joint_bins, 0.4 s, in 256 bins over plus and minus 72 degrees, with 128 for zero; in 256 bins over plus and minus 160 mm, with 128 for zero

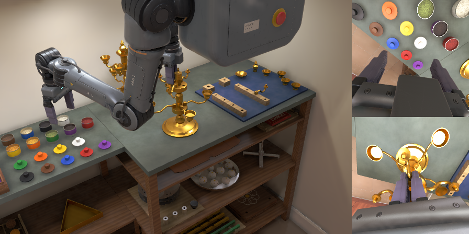R joints 94 7 -118 108 -62 -4 -19, 354 -7 215, -1 1 -100, 47 -88 -1, 11. L joints 10 3 21 97 -3 -108 16, 460 400 170, 0 0 -100, 57 -82 0, 94. Torso joints 654. Base. Camera -722 682 898, 70 -45 -56, -56 -82 -3

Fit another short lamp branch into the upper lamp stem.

128 128 128 128 128 128 127 0 128 128 128 128 128 128 128 255 128 128 128 128
